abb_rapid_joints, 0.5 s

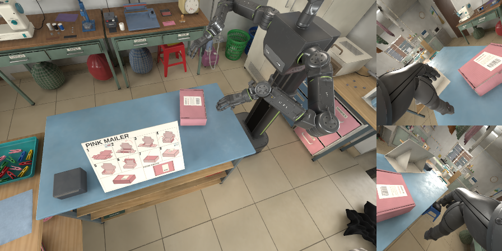R joints 88 70 -93 126 46 -52 57, 518 -214 1078, 23 7 -97, 94 25 24, 68, tips 12 -2 105, 17 77 107, 3 80 105, -11 81 102, -23 80 90. L joints 51 64 -52 126 45 -64 46, 517 205 1071, 22 -7 -97, -94 25 -23, 70, tips 12 2 105, 18 -81 105, 3 -81 105, -11 -81 102, -22 -79 90. Torso joints 792. Base. Camera 918 670 1777, -22 -49 -84, -95 32 6
T_ROB_R: MoveAbsJ [88.1,69.9,-92.7,126.2,46.4,-51.9,57.0], vmax, fine, tool0;
T_ROB_R: g_MoveTo 68.0;
T_ROB_R: Set_thumb [12.4,-1.9,104.7];
T_ROB_R: Set_index [17.3,77.0,107.5];
T_ROB_R: Set_middle [3.0,80.3,105.5];
T_ROB_R: Set_ring [-10.6,81.0,102.4];
T_ROB_R: Set_little [-22.9,80.4,89.6];
T_ROB_L: MoveAbsJ [51.3,63.6,-51.5,126.2,44.7,-63.5,45.8], vmax, fine, tool0;
T_ROB_L: g_MoveTo 70.1;
T_ROB_L: Set_thumb [12.2,1.9,104.8];
T_ROB_L: Set_index [17.6,-80.9,105.1];
T_ROB_L: Set_middle [3.4,-80.7,105.1];
T_ROB_L: Set_ring [-10.8,-81.0,102.1];
T_ROB_L: Set_little [-22.4,-79.0,90.1];
Set_torso [791.7];
Set_base [0.0,0.0,0.0];

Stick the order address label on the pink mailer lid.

Stop;
